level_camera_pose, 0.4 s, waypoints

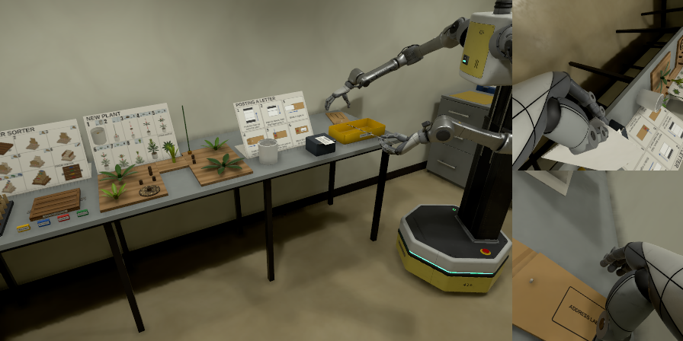R 505 700 2132, -1 100 6, -100 -1 -5, 104, tips 8 -21 127, 25 123 128, 6 124 129, -11 124 124. L 526 592 1355, -67 -8 74, 42 -86 29, 0, tips 18 -45 133, 25 -59 134, 7 -58 134, -11 -70 130. Base. Camera 1530, -2 47 88, 100 5 0
R626675783499600506400499495104t500500500i500500500m500500500r500500500 L631648589433492574542414529000t500500500i500500500m500500500r500500500 B500500500

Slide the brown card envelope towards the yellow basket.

R626675781498600505400499495104i500500499m500501499r500500501 Lt503485494i498510496m499507496r499500500 B495490503
